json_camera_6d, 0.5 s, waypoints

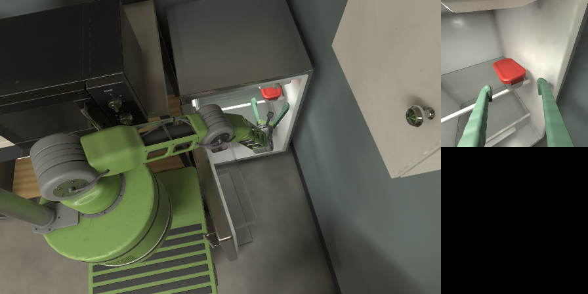R 243 -210 1507, 22 -62 76, 97 17 -15, 138. Camera 1347, -7 -42 -91
{"arm": {"position": [0.243, -0.210, 1.507], "rotation": [0.037, -0.769, -0.638, 0.975, 0.169, -0.147], "gripper": 0.138}}

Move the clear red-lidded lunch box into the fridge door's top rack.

{"arm": {"position": [0.248, -0.272, 1.541], "rotation": [0.037, -0.768, -0.639, 0.974, 0.172, -0.150], "gripper": 0.124}}
